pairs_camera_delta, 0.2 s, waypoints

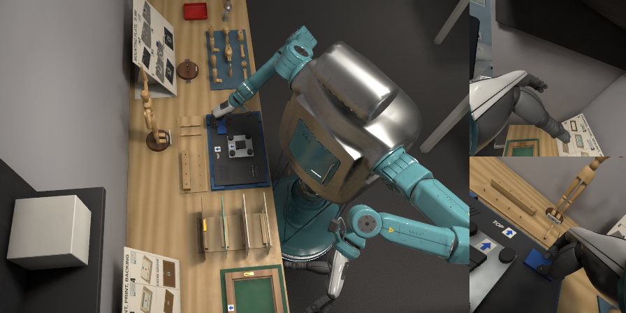R -57 -138 1791, -1 55 83, -100 6 -6, 8, tips 16 30 125, 15 62 125, 7 43 75. L 141 307 948, -87 36 35, -25 -91 32, 96, tips 15 12 123, 21 -106 124, 4 -106 125. Base. Camera 1591, 3 -44 -90

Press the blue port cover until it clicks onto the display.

R: position x=+0 y=-6 z=-10 rotation rx=+0.1 ry=+0.2 rz=+0.1 grip=+22 thumb thumb_x=-1 thumb_y=-13 thumb_z=-1 index index_x=-2 index_y=+24 index_z=+0 middle middle_x=+0 middle_y=+0 middle_z=+0 | L: position x=-1 y=+0 z=+0 rotation rx=+0.1 ry=+0.1 rz=-0.1 | base forward=+0 left=+0 turn_left=+0.0
